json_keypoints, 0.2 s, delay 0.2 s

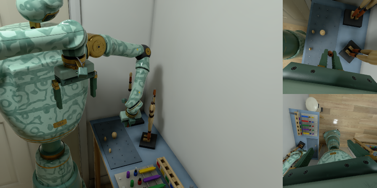R 348 -18 645, 0 0 -100, 0 -100 0, 110. L 113 413 186, -35 14 -93, 38 93 0, 14. Base. Camera 965 -336 1080, -61 60 -51, 67 74 7
{"right": {"points": [348.0, -18.7, 765.2, 347.9, 46.9, 645.5, 347.9, -83.1, 644.9]}, "left": {"points": [154.2, 396.1, 297.6, 119.4, 428.9, 186.2, 106.3, 397.0, 186.2]}, "base": [0.0, 0.0, 0.000]}

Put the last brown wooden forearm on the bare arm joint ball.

{"right": {"points": [347.8, -18.8, 765.4, 347.7, 46.9, 645.7, 347.8, -83.1, 645.0]}, "left": {"points": [186.0, 422.4, 385.5, 154.0, 456.5, 274.5, 142.9, 439.8, 274.4]}, "base": [0.0, 0.2, 0.000]}
